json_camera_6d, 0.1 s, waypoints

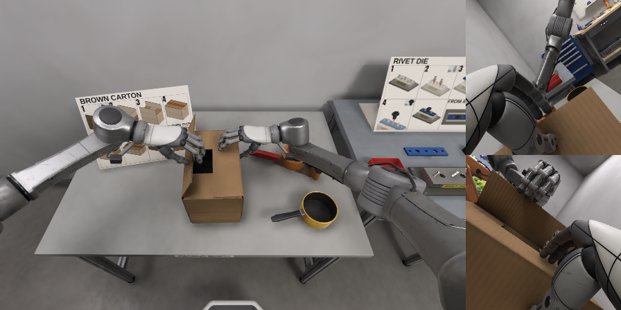R -3 -12 814, -65 48 59, -76 -39 -52, 76, tips 11 4 134, 24 96 135, 6 96 135, -12 97 131. L -119 14 676, 47 55 69, -88 29 37, 30, tips 15 -27 134, 25 -73 136, 7 -74 135, -12 -74 131. Base. Head 0 52. Camera 1589, 0 -62 -79
{"right": {"position": [-0.003, -0.012, 0.814], "rotation": [0.018, 0.787, -0.617, -0.759, -0.391, -0.521], "gripper": 0.076, "thumb": [0.011, 0.004, 0.134], "index": [0.024, 0.096, 0.135], "middle": [0.006, 0.096, 0.135], "ring": [-0.012, 0.097, 0.131]}, "left": {"position": [-0.119, 0.014, 0.676], "rotation": [0.004, 0.785, -0.620, -0.882, 0.295, 0.368], "gripper": 0.030, "thumb": [0.015, -0.027, 0.134], "index": [0.025, -0.073, 0.136], "middle": [0.007, -0.074, 0.135], "ring": [-0.012, -0.074, 0.131]}, "base": [0.000, 0.000, 0.000], "head": [-0.001, 0.902]}

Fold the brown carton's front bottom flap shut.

{"right": {"position": [-0.004, -0.009, 0.817], "rotation": [0.015, 0.784, -0.621, -0.764, -0.392, -0.513], "gripper": 0.073, "thumb": [0.011, 0.006, 0.133], "index": [0.024, 0.096, 0.135], "middle": [0.007, 0.092, 0.136], "ring": [-0.011, 0.096, 0.131]}, "left": {"position": [-0.093, 0.031, 0.698], "rotation": [0.004, 0.785, -0.620, -0.963, 0.171, 0.210], "gripper": 0.030, "thumb": [0.014, -0.029, 0.134], "index": [0.025, -0.074, 0.136], "middle": [0.007, -0.074, 0.135], "ring": [-0.012, -0.074, 0.131]}, "base": [0.000, 0.000, 0.000], "head": [-0.005, 0.903]}
